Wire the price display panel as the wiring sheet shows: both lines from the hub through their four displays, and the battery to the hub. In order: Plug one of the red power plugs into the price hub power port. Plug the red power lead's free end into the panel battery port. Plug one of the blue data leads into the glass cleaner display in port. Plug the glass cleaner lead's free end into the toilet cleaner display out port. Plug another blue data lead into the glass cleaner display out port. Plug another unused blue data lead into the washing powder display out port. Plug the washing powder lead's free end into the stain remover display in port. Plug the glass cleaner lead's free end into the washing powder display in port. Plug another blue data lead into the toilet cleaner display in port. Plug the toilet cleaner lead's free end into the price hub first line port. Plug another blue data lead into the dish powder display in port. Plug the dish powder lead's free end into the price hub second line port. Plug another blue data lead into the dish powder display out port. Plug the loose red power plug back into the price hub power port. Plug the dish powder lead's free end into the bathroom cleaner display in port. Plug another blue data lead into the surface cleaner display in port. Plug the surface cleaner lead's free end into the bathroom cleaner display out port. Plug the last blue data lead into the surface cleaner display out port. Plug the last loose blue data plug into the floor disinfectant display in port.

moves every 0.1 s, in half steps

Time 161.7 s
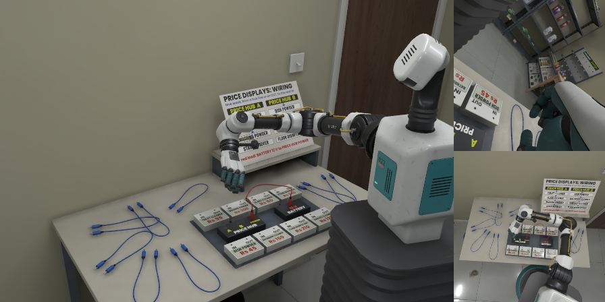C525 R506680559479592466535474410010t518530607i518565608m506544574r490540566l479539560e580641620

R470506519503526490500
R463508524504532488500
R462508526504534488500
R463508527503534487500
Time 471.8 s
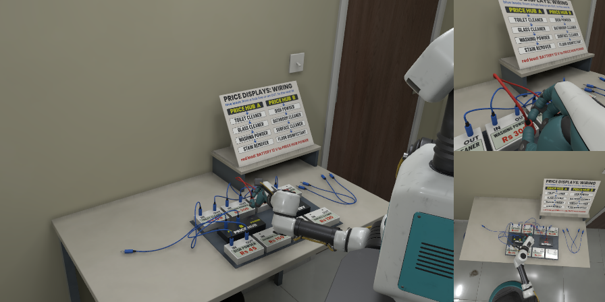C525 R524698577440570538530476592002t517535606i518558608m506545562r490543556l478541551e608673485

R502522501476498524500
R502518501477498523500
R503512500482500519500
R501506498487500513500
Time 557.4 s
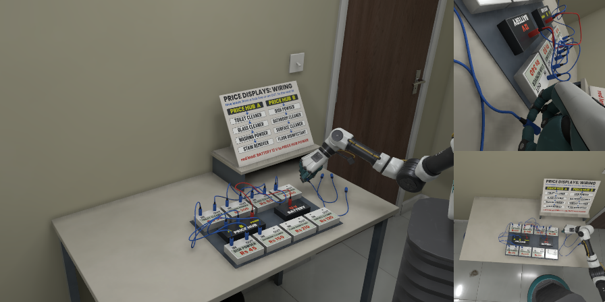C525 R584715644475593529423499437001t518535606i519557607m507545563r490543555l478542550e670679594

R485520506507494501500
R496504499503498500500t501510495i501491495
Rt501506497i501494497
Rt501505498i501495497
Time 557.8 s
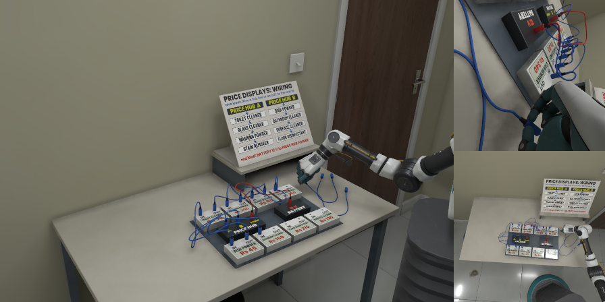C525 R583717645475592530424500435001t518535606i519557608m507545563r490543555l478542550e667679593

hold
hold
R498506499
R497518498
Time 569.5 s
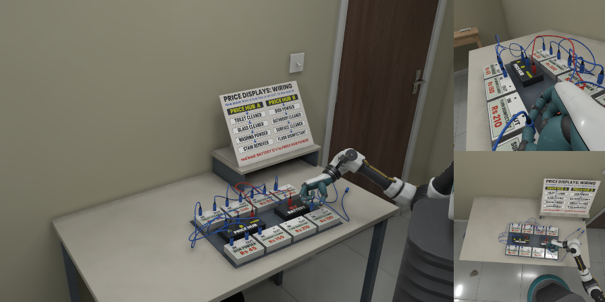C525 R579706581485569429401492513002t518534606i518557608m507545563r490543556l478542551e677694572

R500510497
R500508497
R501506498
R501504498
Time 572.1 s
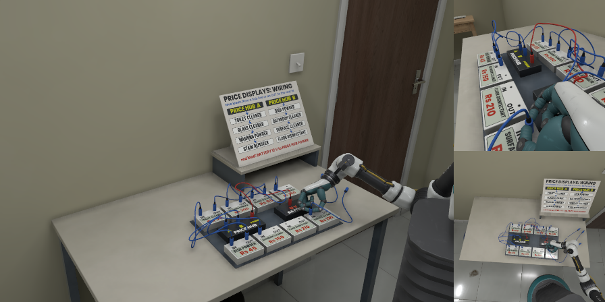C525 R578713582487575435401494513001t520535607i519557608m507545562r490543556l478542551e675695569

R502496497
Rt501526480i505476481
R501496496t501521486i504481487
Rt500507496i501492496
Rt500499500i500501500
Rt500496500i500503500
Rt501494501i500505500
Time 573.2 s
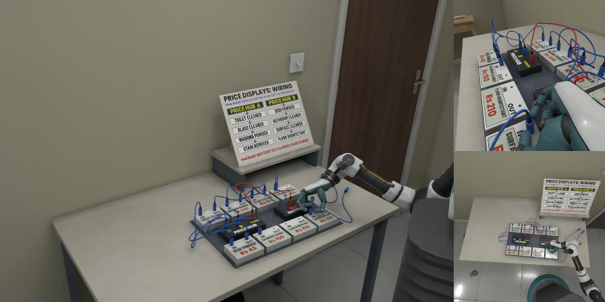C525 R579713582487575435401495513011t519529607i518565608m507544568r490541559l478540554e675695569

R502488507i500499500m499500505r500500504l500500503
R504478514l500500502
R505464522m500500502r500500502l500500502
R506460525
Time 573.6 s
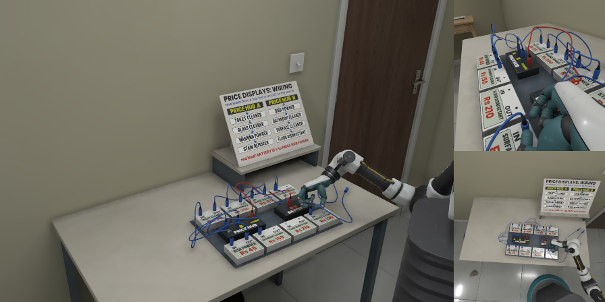C525 R579711584487575435401494513010t517530606i518564608m506544573r490541564l478539558e675694572

R505472517r500499501
R502488504
hold
hold
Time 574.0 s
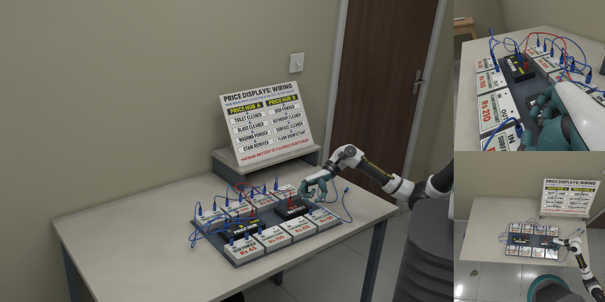C525 R580706587487575435401495513009t517530606i518564608m506544574r490540566l479539559e675692575

hold
R503476505
R510454516504502498500
R522440533512506494500
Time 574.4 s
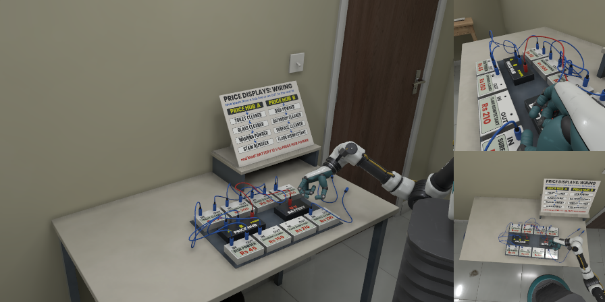C525 R580702589487575435401495513009t517530606i518564608m506544574r490540566l479539559e676691578

R535442546517508491500
R544456555524512489500
R546478554527514485500
R546498552528516487500
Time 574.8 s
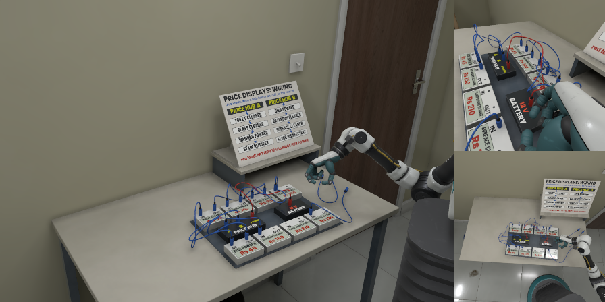C525 R587694599488584447402499520009t517530606i518564608m506544574r490540566l479539559e682687586

R544506550530516488500
R544510550530514488500
R546512549531514486500
R546514549531514486500
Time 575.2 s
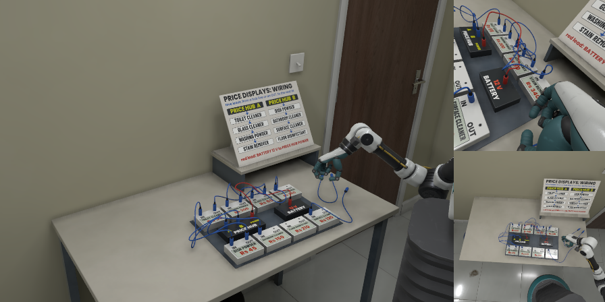C525 R598697612492595469405503532009t517530606i518564608m506544574r490540566l479539559e690686589

R547516547531514486500
R548514546533512488500
R548514546533510488500
R548512543531510486500
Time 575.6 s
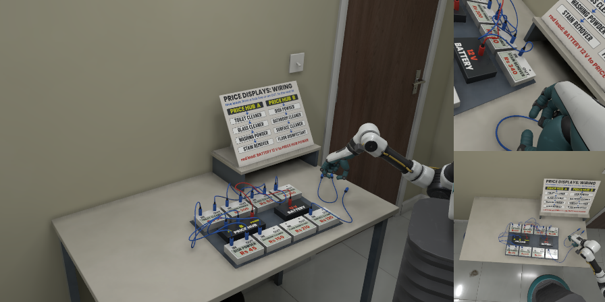C525 R608701623499600492409503541009t517530606i518564608m506544574r490540566l479539559e697686588

R549512541531510486500
R550512540533508488500
R549514538534506486500
R547516534531504486500
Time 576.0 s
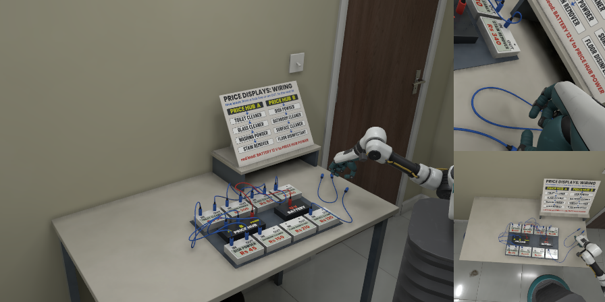C525 R618703632507599512412501547009t517530606i518564608m506544574r490540566l479539559e704686587

R542518528528504487500
R534524522521504489500
R524528514515502491500
R512520507
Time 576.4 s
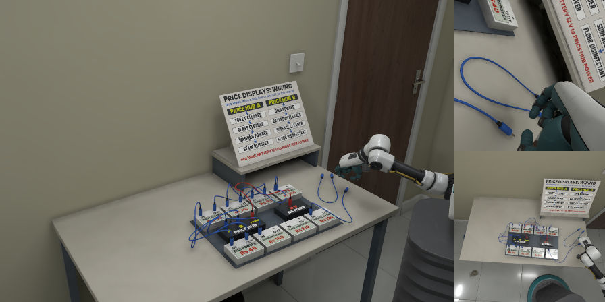C525 R627709639517594529413500549009t517530606i518564608m506544574r490540566l479539559e709687583

R503506500504500498500
hold
hold
hold
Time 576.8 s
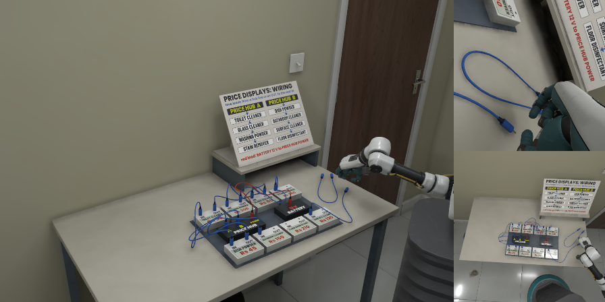C525 R627710639517593531413500549009t517530606i518564608m506544574r490540566l479539559e709688582

hold
R498498499
R497498500
hold
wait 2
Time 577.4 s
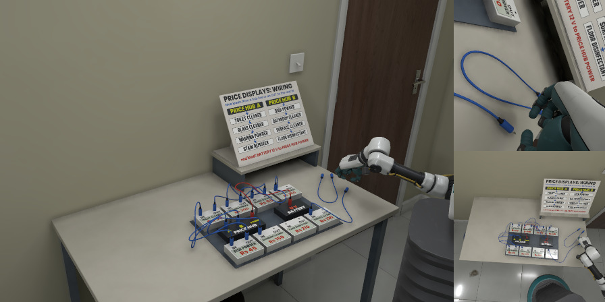C525 R627710640517594531413500549009t517530606i518564608m506544574r490540566l479539559e709688582

R498502499508500496500
R497506498515500491500
R497512495519500489500
R497514495523498487500
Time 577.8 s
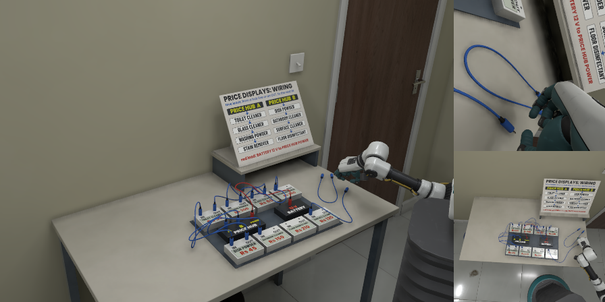C525 R627712640523589540413500549009t517530606i518564608m506544574r490540566l479539559e704693575

R498518496523498487500
R497518498523500487500
R498520496521500489500
R497522495519498489500
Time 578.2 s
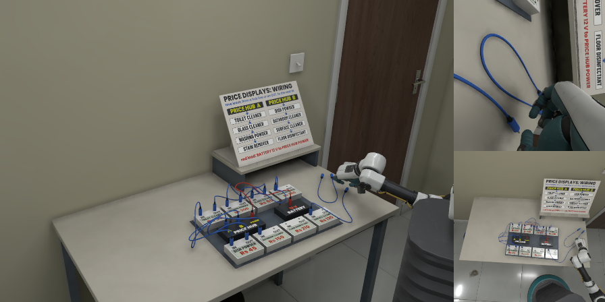C525 R627716640529579553413500548009t517530606i518564608m506544574r490540566l479539559e698697564

R498526496511498493500
R500528497505500497500
R501524498
R500516500
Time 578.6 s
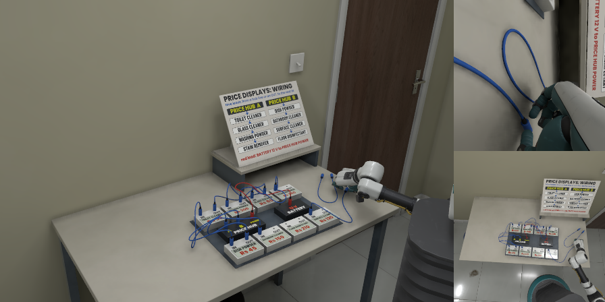C525 R627722640531576556412500548009t517530606i518564608m506544574r490540566l479539559e697699560

R498508499
R498506499
R500504497
hold
hold
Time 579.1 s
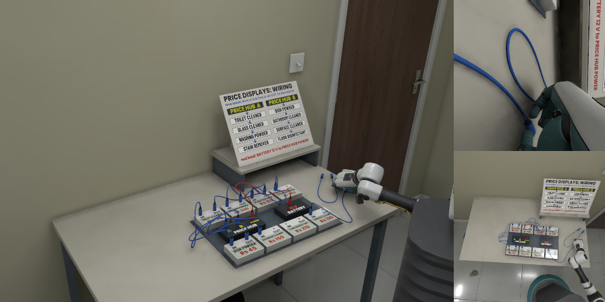C525 R627723640531576557412500548009t517530606i518564608m506544574r490540566l479539559e698699559

Rt500505500i501495500
hold
Ri501495500
Ri500495500
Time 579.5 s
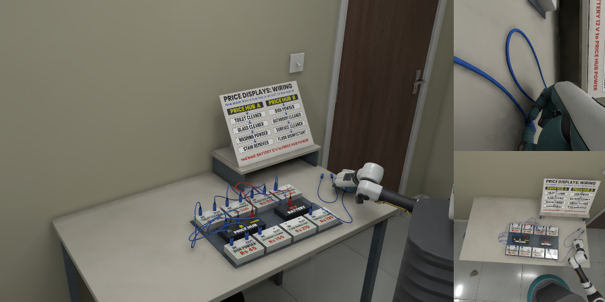C525 R626723640531576557412500548003t517534606i518560608m506544574r490540566l479539559e697699559

R501502498t500501500i500495500
Rt500498500i500499500
Rt501502498i501497498m500500499l500500499
Rt501507496i501493496m500500497r500500497l501500497
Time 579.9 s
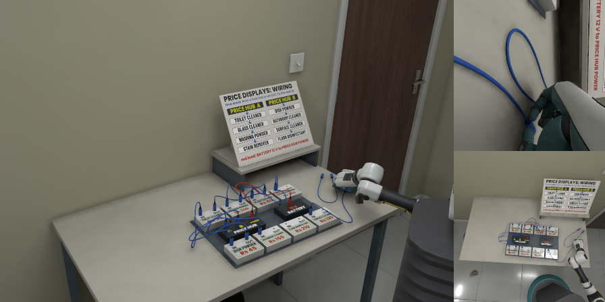C525 R627723640531576557412500548002t518534605i519558607m506544573r490540565l478539559e697699559

R501500498t501510495i502490495
R501492498m500500497r500500497l501501497
R501484498t501510495i502489495m500500497r500500497l500500498
R500470497t501509496i502491496m500500497l500500498
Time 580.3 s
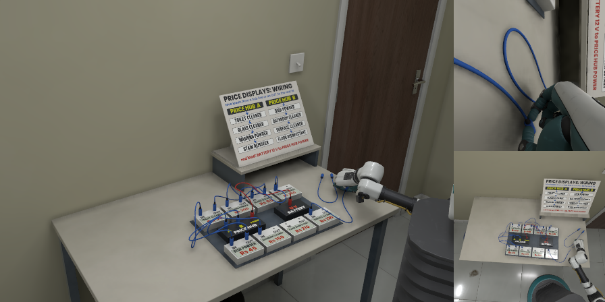C525 R627721640531577556412500548001t518535606i519558608m506544569r491540561l479540555e698699560

R498458499t501506497i501494497m500500497r500500497l500500498
R498448499t500504498i500495498m500500497r500500497l500501498
R500444497m500500497l500501498
R500462497m500500497r499501498l500501498
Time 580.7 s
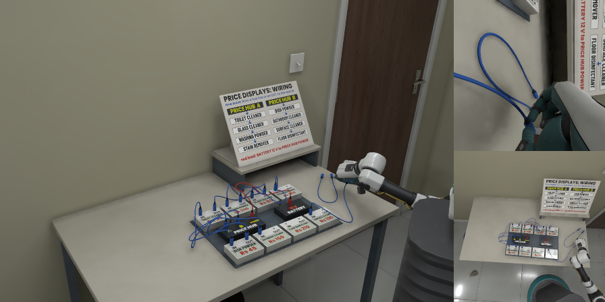C525 R627713640531577556412500548001t518534606i518557608m506544566r491540558l479540553e697698562

Rl500501498
Rm500501498
Rr500501499l500501499
hold
R494492498498502503500
R484486498493502509500r500502499
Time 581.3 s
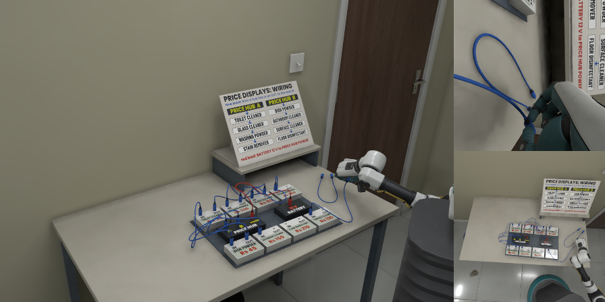C525 R626711640531577556413500549002t518534606i518557608m506545563r490541556l478542551e696698563

R471478495488504516500
R462470490481506521500
R453462488476506524500
R451456487475504526500
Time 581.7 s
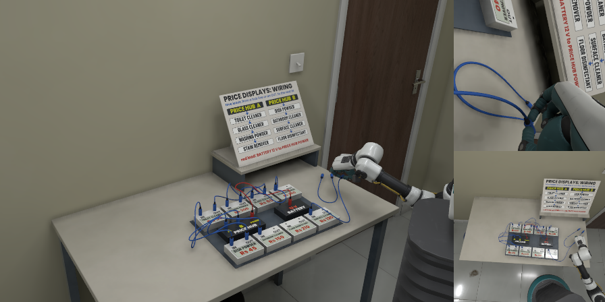C525 R619706638521587544415494552002t518534606i518557608m506545563r490543556l478542551e690697567

R451452484475504526500
R452450480474502523500i501495497
R450446476473500522500
R450440473473498522500
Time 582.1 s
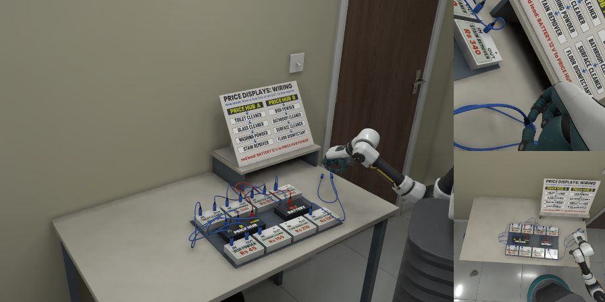C525 R608697634506596527417490555002t517534606i518557608m506545563r490543556l478542551e682694574

R452436470473498522500t501505498
R458434467474496520500
R466440468476496517500
R473448473480496512500
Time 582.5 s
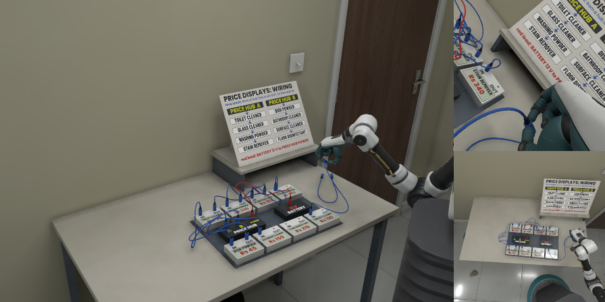C525 R598684627492599509417489555002t518534606i518557608m506545563r490543556l478542551e675690580

R482464481487496507500
R493482489
hold
R500496497
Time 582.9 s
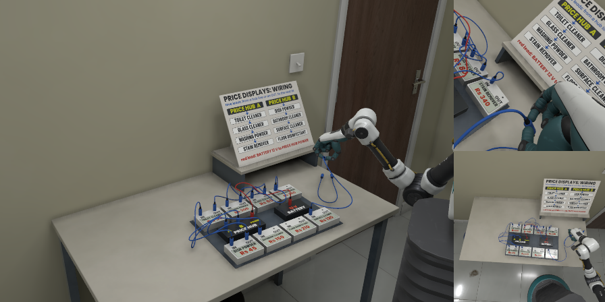C525 R596680625489599502417489554002t518534606i518557608m506545563r490543556l478542551e673688582

hold
hold
B499501502
B494507509
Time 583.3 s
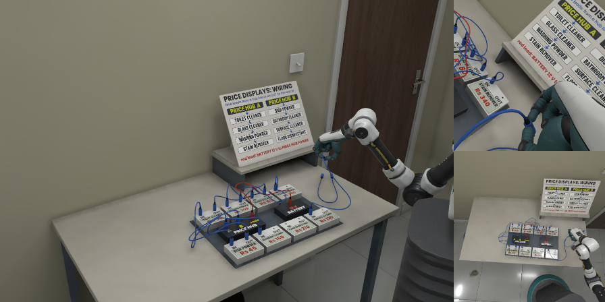C525 R596680625489599502417489554002t518534606i518557608m506545563r490543556l478542551e672688582

B486517521
B477527533
B471534542
B469537545
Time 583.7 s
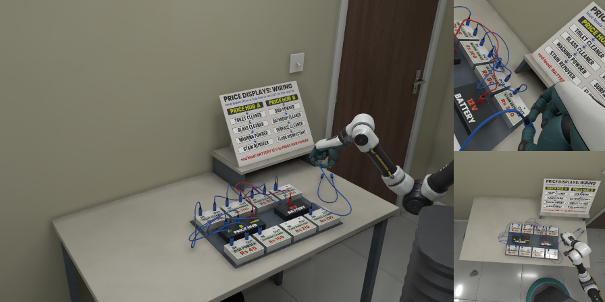C525 R588680604489599501412489546002t518534606i518557608m506545563r490543556l478542551e668689568

B471535543
B475529537
B483520526
B492510513
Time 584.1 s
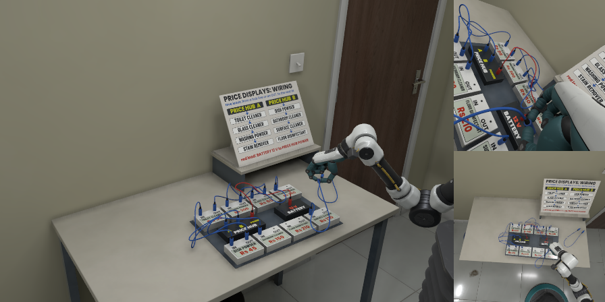C525 R581680577489599501408489536002t518534606i518557608m506545563r490543556l478542551e665688552

hold
hold
hold
hold
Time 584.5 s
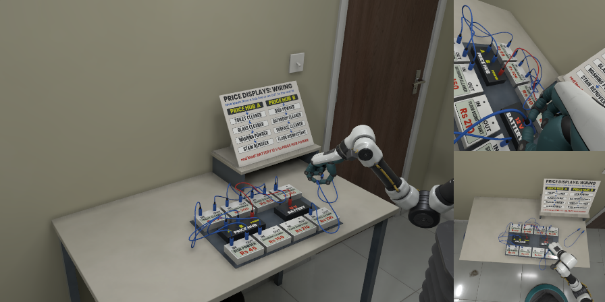C525 R580681578489599500407490536002t518534606i518557608m506545563r490543556l478542551e665688552

hold
R502494494
hold
hold
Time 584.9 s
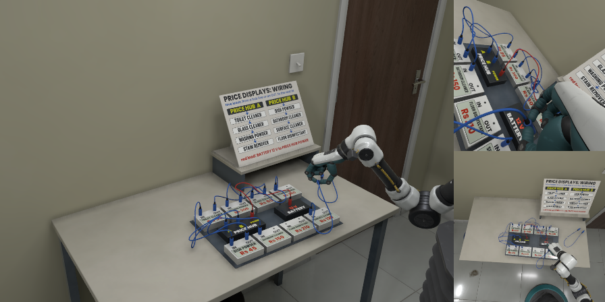C525 R581680577488599500407489536002t518534606i518557608m506545563r490543556l478542551e665688551

hold
hold
R483506489493498505500
R462516483487494510500
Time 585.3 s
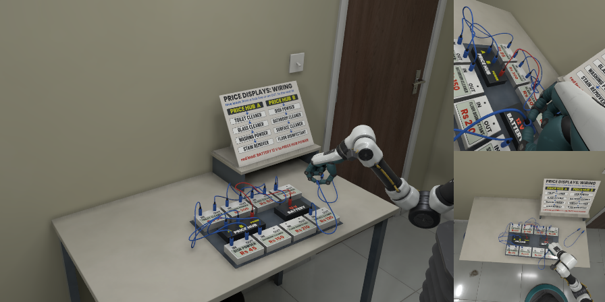C525 R580680577488599500407489536002t518534606i518557608m506545563r490543556l478542551e664688551

R444520474485490519500
R435516466486486527500t500505498
R434510464490486535500t500506497i501494496
R442502464493490538500t500508496i501492495
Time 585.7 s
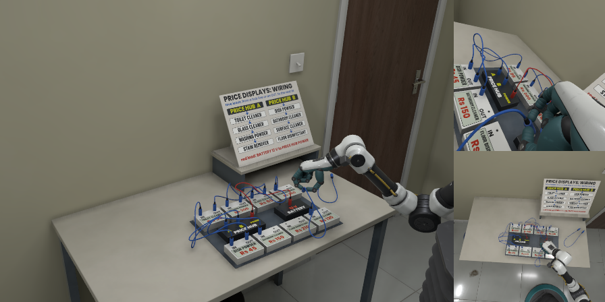C525 R566685571471595487407476529002t518534606i518557608m506545563r490543556l478542551e664690547

R450496466496492538500t501509496i502491495
R455492467496494538500t501510495i502490494
R455492470495496539500t501511494i502489493
R458496472490498535500
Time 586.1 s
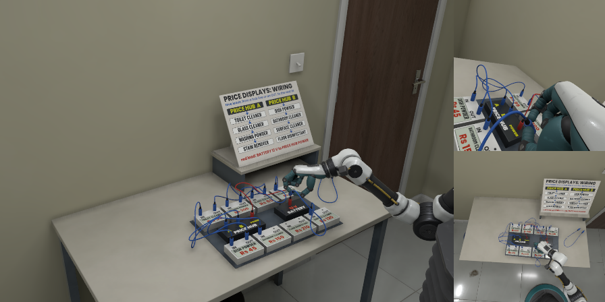C525 R555684564448584482416453526002t517534606i518557608m506545563r490543556l478542551e665693540

R460510479480500525500
R464526484470500512500t501509495i502491494
R469536491466498498500t501510495i502490494
R477538494466498488500t501507497i502493496
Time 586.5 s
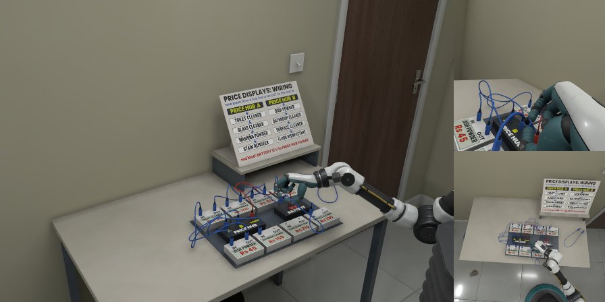C525 R546688561441573467420451535002t518534606i518557608m506545563r490543556l478542551e663693538

R483534499467498484500t500506498i501494497
R488534499468498480500t500504498i501495497
R490528500468498480500t500505498
R493526499468498480500t501504498
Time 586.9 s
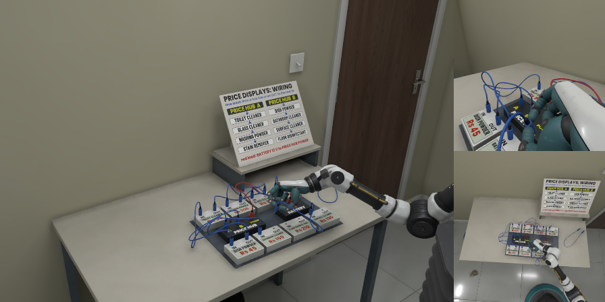C525 R543696560451570449414472543002t517534606i518557608m506545563r490543556l478542551e659690542

R494524501470500479500
R497520500474500482500
R500514500478500485500
R500508500483500489500
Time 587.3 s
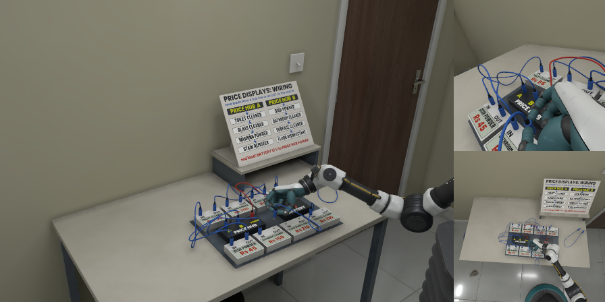C525 R543701560460564435412492546002t518534606i519557608m506545563r490543556l478542551e655687545

hold
hold
R502494497501500498500
hold
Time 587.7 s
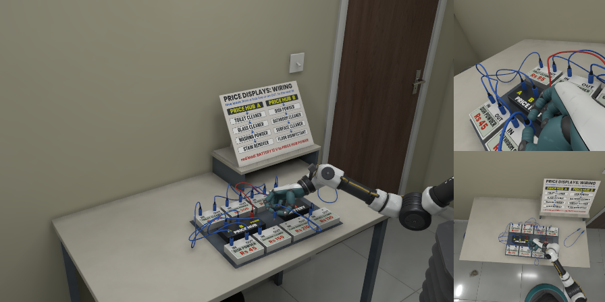C525 R543702560462563433412496547002t518534606i519557608m506545563r490543556l478542551e654687546

R500496497500500500500
hold
hold
R502506494500500497500
